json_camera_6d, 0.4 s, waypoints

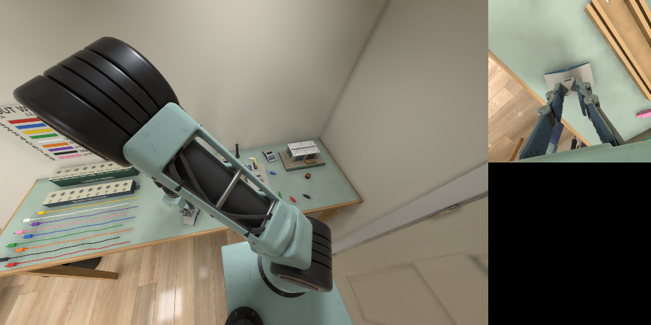R -235 206 705, 0 62 79, 25 -76 60, 23. Base. Head -11 52. Camera 741, 0 -62 -79
{"arm": {"position": [-0.235, 0.206, 0.705], "rotation": [-0.969, -0.198, 0.149, 0.248, -0.761, 0.599], "gripper": 0.023}, "base": [0.000, 0.000, 0.000], "head": [-0.200, 0.907]}

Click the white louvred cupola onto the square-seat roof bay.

{"arm": {"position": [-0.235, 0.210, 0.709], "rotation": [-0.969, -0.197, 0.149, 0.247, -0.761, 0.600], "gripper": 0.064}, "base": [0.000, 0.000, 0.000], "head": [-0.199, 0.907]}
